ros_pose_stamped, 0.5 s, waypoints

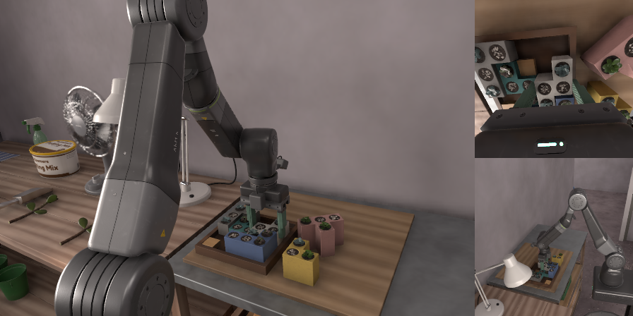R 515 -42 65, 0 0 -100, -14 -99 0, 71. Camera -231 -343 567, 84 41 -36, 41 -91 -9
pose: {position: {x: 0.5146, y: -0.0415, z: 0.0650}, orientation: {x: 0.997, y: -0.073, z: -0.001, w: 0.002}}
gripper: {position: 0.0706}

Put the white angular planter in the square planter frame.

pose: {position: {x: 0.5149, y: -0.0418, z: 0.0634}, orientation: {x: 0.997, y: -0.073, z: -0.001, w: 0.002}}
gripper: {position: 0.0856}
